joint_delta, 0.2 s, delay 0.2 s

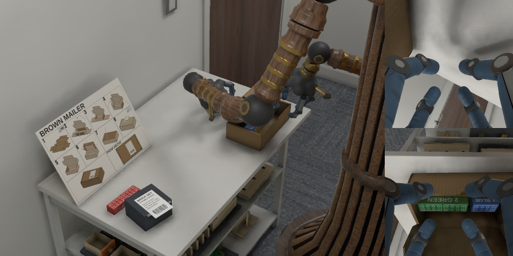R joints -30 -12 -27 118 -14 -89 -20, 338 133 135, 30 17 -94, 23 94 24, 69, tips 0 -44 179, 45 0 179, 0 44 179, -45 0 179. L joints -82 -26 80 83 74 -68 -94, 573 278 56, 28 -67 -69, -8 70 -71, 47, tips 0 34 179, 33 0 179, 0 -33 179, -33 0 179. Torso joints 548. Base. Camera -1182 1297 1445, 72 -35 -60, -45 -89 -1

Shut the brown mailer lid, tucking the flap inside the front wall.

R515553504387563486498498t500501500i499500500m500499500r501500500 L569489532478596433514520t500509500i510500500m500490500r489500500 B500500500
